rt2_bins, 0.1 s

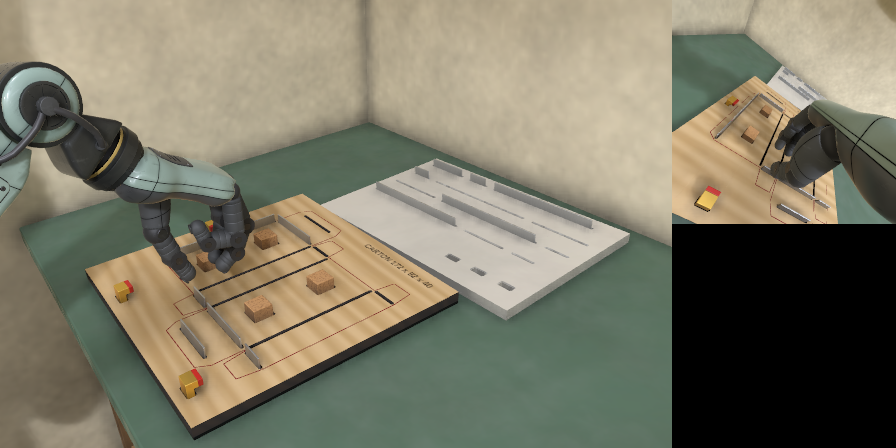R 497 20 65, 5 -1 -100, 98 -20 5, 21, tips 20 34 149, 30 74 150, 8 74 150, -13 48 79. Base. Camera 176 -535 447, 61 63 -48, 70 -72 -5

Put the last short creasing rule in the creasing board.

0 130 128 129 128 128 128 219 127 129 128 128 128 128 128 128 128 128 128 128 128 128 128
